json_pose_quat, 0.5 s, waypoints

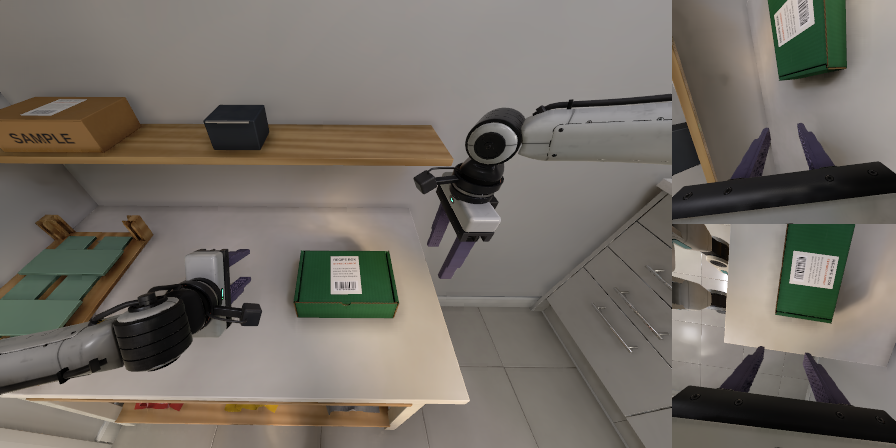R 473 -215 972, 0 0 -100, 100 0 0, 72. L 468 200 943, 79 0 -61, -61 0 -79, 50. Base. Head 0 44. Camera 152 0 1375, 72 0 -69, 0 -100 0
{"right": {"position": [0.473, -0.215, 0.972], "rotation": [0.003, 0.707, 0.708, 0.001], "gripper": 0.072}, "left": {"position": [0.468, 0.200, 0.943], "rotation": [0.311, -0.637, 0.633, -0.310], "gripper": 0.050}, "base": [0.000, 0.000, 0.000], "head": [0.001, 0.766]}

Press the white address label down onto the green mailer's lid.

{"done": true}
